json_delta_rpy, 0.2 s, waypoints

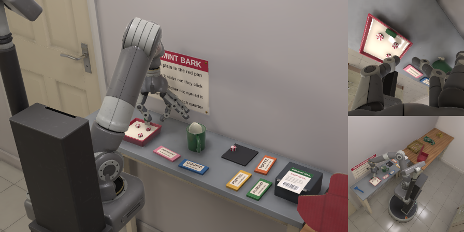R 520 126 93, -11 -7 -99, 52 -85 0, 30, tips 0 -28 176, 30 123 158, 0 26 178, -30 123 159. Camera -762 -854 1049, 71 49 -51, 55 -84 -5

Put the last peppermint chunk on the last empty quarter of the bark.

{"arm": {"position": {"x": 6.5, "y": -36.2, "z": 19.9}, "rotation": {"roll": 1.1, "pitch": -1.8, "yaw": -9.0}, "thumb": {"thumb_x": 0.0, "thumb_y": -0.6, "thumb_z": -0.1}, "index": {"index_x": 0.0, "index_y": 0.7, "index_z": -0.6}, "middle": {"middle_x": 0.0, "middle_y": -0.6, "middle_z": -0.1}, "ring": {"ring_x": 0.0, "ring_y": 2.1, "ring_z": -1.3}}}
